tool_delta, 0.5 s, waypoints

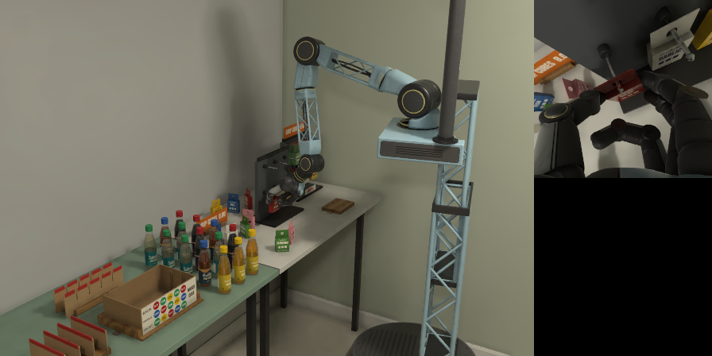R 42 991 2655, -53 76 37, 80 31 51, 57, tips 0 -36 175, 30 31 178, 0 44 178, -30 -25 119. Base. Camera 1901, 0 31 95, 100 0 0

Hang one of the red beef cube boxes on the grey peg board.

R517489520500500500486t500507498i500490497m500500500r500500500 B500500500
